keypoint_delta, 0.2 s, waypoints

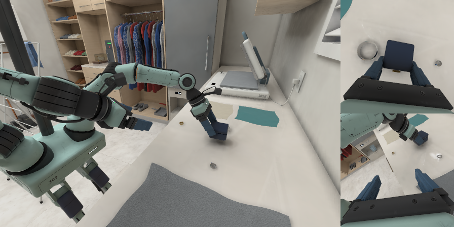R -111 227 423, 48 58 66, 71 19 -68, 94. L 173 349 546, 50 84 -22, -40 0 -91, 70. Camera 407, -1 45 89, 100 3 0

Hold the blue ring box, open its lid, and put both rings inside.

R545541523512507494509493489 L470499521477500494497500460
